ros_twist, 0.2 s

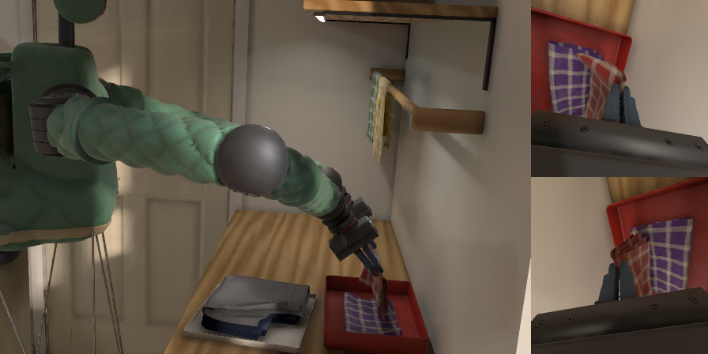R 796 -309 974, 61 -16 -78, -75 20 -63, 4. L 842 -143 974, 61 -17 -78, 75 -21 63, 3. Base. Camera 250 -1641 1529, 19 95 -23, 98 -18 5

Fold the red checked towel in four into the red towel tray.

right_twist: {linear: {x: 0.010, y: -0.009, z: -0.003}, angular: {x: 0.00, y: -0.04, z: -0.03}}
right_gripper: {position: 0.006}
left_twist: {linear: {x: 0.009, y: -0.012, z: -0.006}, angular: {x: -0.01, y: -0.02, z: 0.00}}
left_gripper: {position: 0.005}
cmd_vel: {linear: {x: 0.000, y: 0.000}, angular: {z: 0.00}}
